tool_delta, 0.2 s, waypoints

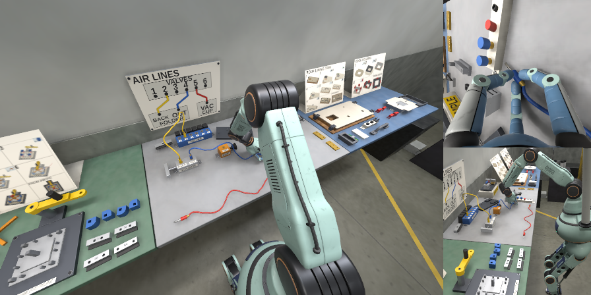R 243 656 533, 67 74 3, -74 67 -3, 12, tips 0 -16 147, 13 4 145, -12 4 145. Base. Head -25 48. Camera 1521, 0 74 67, 100 0 0

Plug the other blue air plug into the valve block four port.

R500491490500500500488t500497499i490499496m512498495 E501500
